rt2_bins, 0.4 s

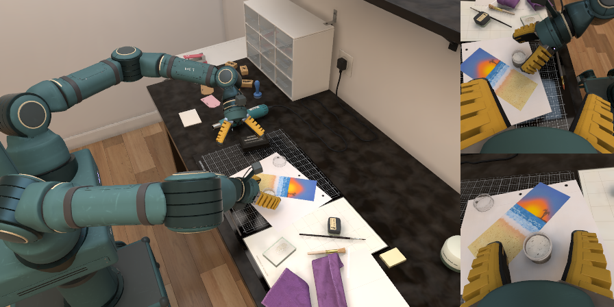R 615 -128 814, 79 12 -60, 15 -99 0, 70. L 604 5 913, -17 -74 -65, -97 23 0, 85. Camera 296 -803 1631, 24 71 -66, 92 -39 -9

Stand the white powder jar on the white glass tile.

0 134 129 111 128 128 128 79 128 128 128 128 128 128 6
